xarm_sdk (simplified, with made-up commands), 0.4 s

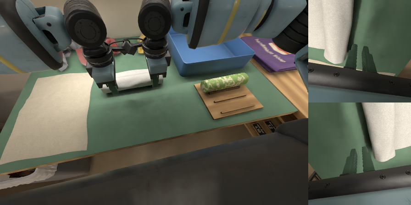R 498 -77 68, 0 0 -100, 100 -2 0, 13. L 496 68 67, 0 1 -100, -100 1 0, 12. Base. Head -12 58. Camera 213 -14 388, 52 -11 -85, -21 -98 0
right.set_servo_cartesian([498.3, -77.2, 67.9, 180.0, -0.2, 88.9])
right.set_gripper_position(101)
left.set_servo_cartesian([496.0, 68.3, 67.3, 180.0, 0.3, -90.4])
left.set_gripper_position(97)
base.move(0.0, 0.0, 0.0)
head.move(-12.1, 57.9)

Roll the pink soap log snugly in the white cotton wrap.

right.set_servo_cartesian([498.3, -77.2, 64.8, 180.0, -0.2, 88.9])
left.set_servo_cartesian([496.0, 68.3, 64.0, 180.0, 0.3, -90.4])
base.move(0.0, 0.2, 0.0)
head.move(-12.0, 57.8)
